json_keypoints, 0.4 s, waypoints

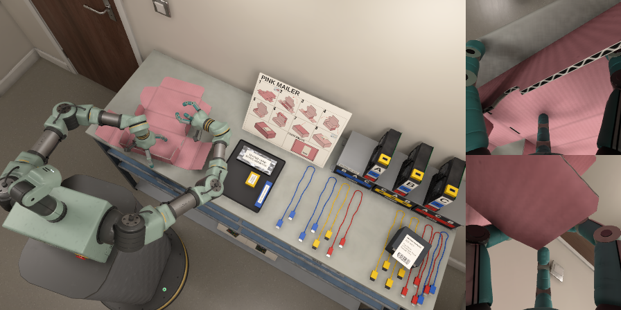R 666 -123 80, 32 92 -24, -9 28 96, 49, tips 0 -33 146, 28 16 147, -28 16 147. L 464 -28 14, -1 0 -100, 6 100 0, 142, tips 0 83 146, 71 -41 147, -72 -41 146. Base. Camera -84 -607 1492, 39 13 -91, 30 -95 0
{"right": {"points": [627.8, -232.8, 108.3, 669.4, -132.4, 46.9, 663.2, -113.2, 112.5], "thumb": [0.0, -32.8, 146.5], "index": [27.6, 16.2, 146.6], "middle": [-27.7, 16.1, 146.6]}, "left": {"points": [464.4, -27.8, 134.4, 468.5, 52.8, 14.2, 458.6, -109.0, 14.6], "thumb": [0.0, 82.8, 146.2], "index": [70.9, -41.5, 146.7], "middle": [-71.7, -41.3, 145.9]}, "base": [0.0, 0.0, 0.000]}

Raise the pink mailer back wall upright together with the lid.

{"right": {"points": [605.7, -233.8, 125.5, 640.6, -130.1, 65.2, 626.9, -110.8, 130.2], "thumb": [0.0, -32.5, 146.4], "index": [27.8, 16.4, 146.7], "middle": [-28.0, 16.4, 146.7]}, "left": {"points": [467.2, -24.9, 126.9, 468.6, 49.6, 5.5, 459.3, -103.5, 8.4], "thumb": [0.0, 77.9, 148.2], "index": [69.2, -41.0, 147.4], "middle": [-69.6, -40.4, 147.9]}}
